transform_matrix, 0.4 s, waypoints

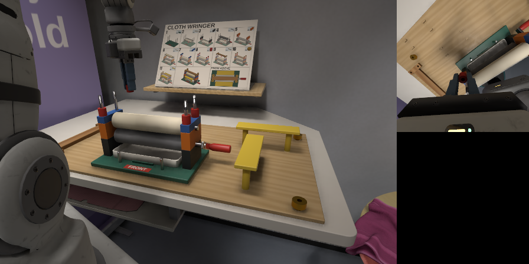R 423 267 194, 0 -1 -100, -25 -97 1, 19. Camera 41 -282 299, 73 58 -36, 62 -79 -2
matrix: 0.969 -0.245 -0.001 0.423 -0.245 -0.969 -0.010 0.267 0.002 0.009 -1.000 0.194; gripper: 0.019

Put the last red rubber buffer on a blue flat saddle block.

matrix: 0.755 -0.655 -0.007 0.375 -0.655 -0.755 -0.008 0.272 0.000 0.011 -1.000 0.231; gripper: 0.010
